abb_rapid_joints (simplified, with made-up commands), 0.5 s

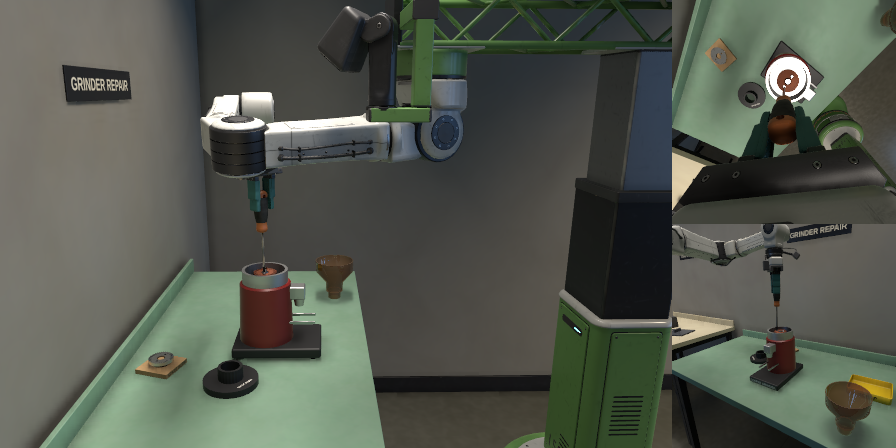R joints -26 86 81 111 -90 -100 139, 680 -195 378, 0 0 -100, -69 -72 0, 31. Torso joints 507. Base. Camera 541 1062 640, -3 -97 -24, -100 3 0
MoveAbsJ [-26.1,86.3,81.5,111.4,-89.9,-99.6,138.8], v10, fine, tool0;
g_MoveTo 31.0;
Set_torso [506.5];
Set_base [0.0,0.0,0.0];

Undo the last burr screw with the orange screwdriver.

MoveAbsJ [-26.3,86.2,81.5,111.7,-89.8,-99.3,94.6], v10, fine, tool0;
g_MoveTo 21.4;
Set_torso [500.5];
